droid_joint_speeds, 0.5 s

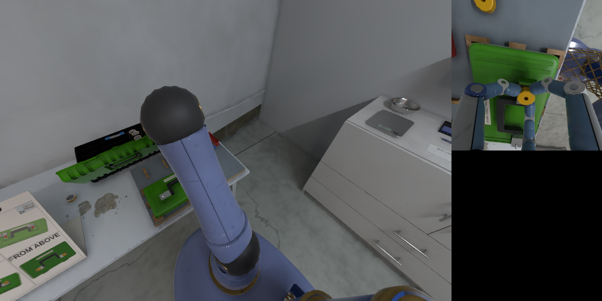R joints -7 22 -33 124 20 38 169, 405 -132 77, 1 0 -100, -88 48 -1, 21, tips 0 -19 132, 17 4 131, -14 14 131. Torso joints 450. Base. Camera -3 96 724, 49 -47 -73, -69 -72 0

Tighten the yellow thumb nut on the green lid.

[-0.13, 0.02, -0.16, 0.00, 0.09, 0.03, -0.11, 0.79, 0.000, -0.020, 0.006, 0.025, 0.006, 0.009, -0.020, 0.022, 0.012, 0.000, 0.000, 0.000, 0.000]
